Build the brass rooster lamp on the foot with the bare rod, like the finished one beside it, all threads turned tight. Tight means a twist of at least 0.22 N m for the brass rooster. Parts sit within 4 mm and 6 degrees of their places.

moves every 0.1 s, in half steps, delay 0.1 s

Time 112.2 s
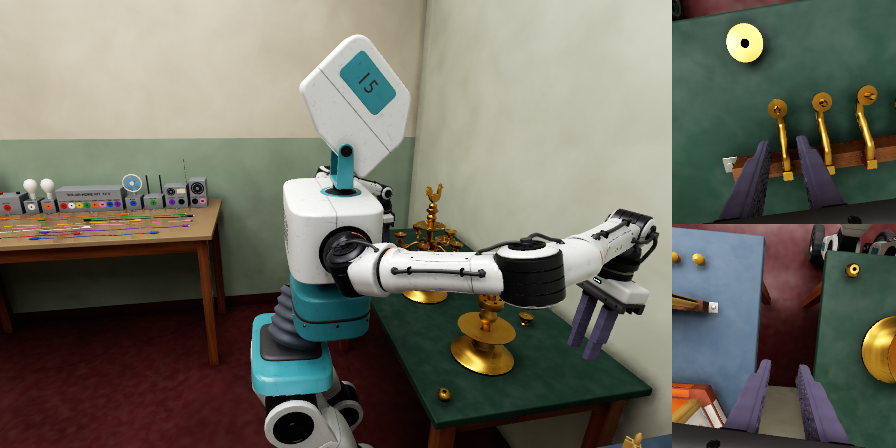C520 R628626411490600499488500599032e570562372 L562677651508600502482500598032e495586614

L500514500
L500504500
hold
L500500500500500500468
hold
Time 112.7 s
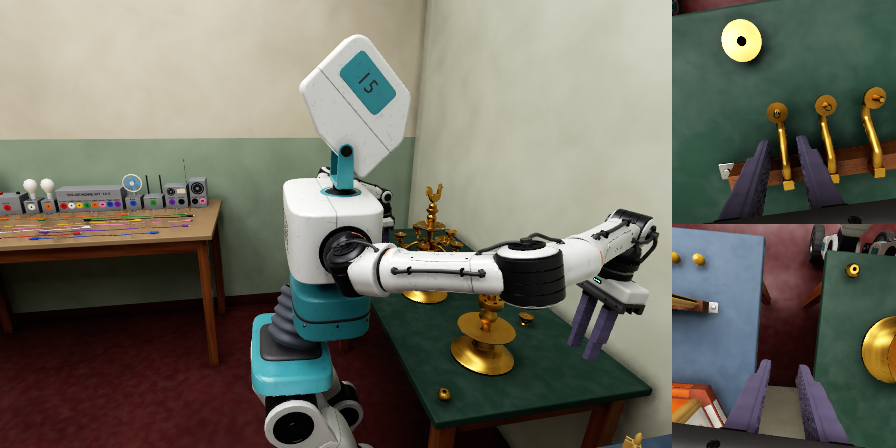C520 R628626410490600499488500599032e570562372 L562679651509600502482500598032e496586613

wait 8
L500502500
hold
hold
L500486500
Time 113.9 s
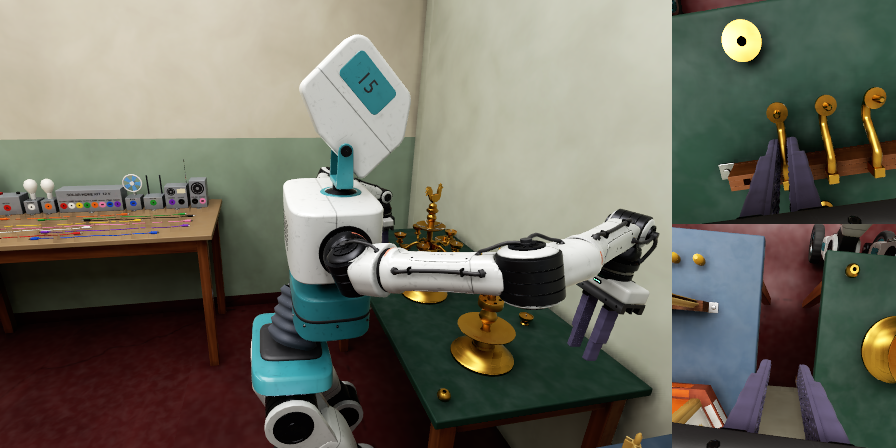C520 R628626410490600499488500599032e570562372 L562679651509600502482500598009e496586613

L500470500
L502456498
L504450496
Re500500500 L512436490500502500500e494482500
